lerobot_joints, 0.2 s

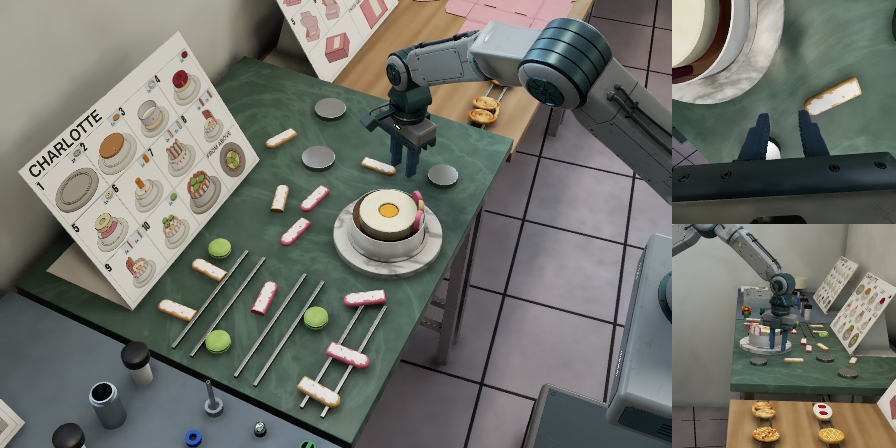R joints -4 51 -31 84 30 54 83, 630 -147 49, -1 2 -100, 88 -47 -2, 31. Torso joints 538. Base. Camera 319 898 1065, 27 -62 -74, -92 -39 -1
{"j1.pos": -4.3, "j2.pos": 50.5, "j3.pos": -30.6, "j4.pos": 84.3, "j5.pos": 30.5, "j6.pos": 54.4, "j7.pos": 82.8, "grip.pos": 29, "t1.pos": 538.4, "forward.pos": 0.0, "left.pos": 0.0, "turn_left.pos": 0.0}

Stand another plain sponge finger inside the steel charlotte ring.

{"j1.pos": -4.5, "j2.pos": 52.2, "j3.pos": -30.7, "j4.pos": 84.2, "j5.pos": 30.6, "j6.pos": 52.1, "j7.pos": 83.0, "grip.pos": 29, "t1.pos": 538.5, "forward.pos": 0.0, "left.pos": 0.0, "turn_left.pos": 0.0}
